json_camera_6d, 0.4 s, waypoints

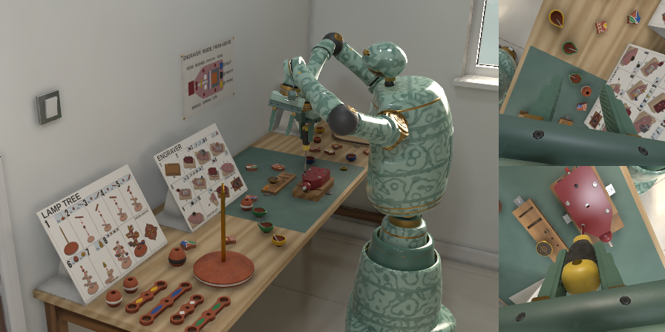R 224 -112 2536, 4 91 41, 68 28 -67, 31. L 101 -122 2178, -24 94 23, -95 -28 12, 48. Base. Camera 1079, 1 -93 -38
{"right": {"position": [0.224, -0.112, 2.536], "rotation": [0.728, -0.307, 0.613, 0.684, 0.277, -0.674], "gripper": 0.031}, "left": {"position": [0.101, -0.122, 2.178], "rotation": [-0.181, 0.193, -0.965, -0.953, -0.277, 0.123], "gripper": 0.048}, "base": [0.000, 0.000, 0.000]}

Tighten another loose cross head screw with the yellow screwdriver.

{"right": {"position": [0.223, -0.108, 2.536], "rotation": [0.987, 0.014, -0.157, -0.151, 0.373, -0.916], "gripper": 0.000}, "left": {"position": [0.100, -0.122, 2.178], "rotation": [-0.181, 0.193, -0.964, -0.953, -0.276, 0.124], "gripper": 0.048}, "base": [0.000, 0.000, 0.000]}
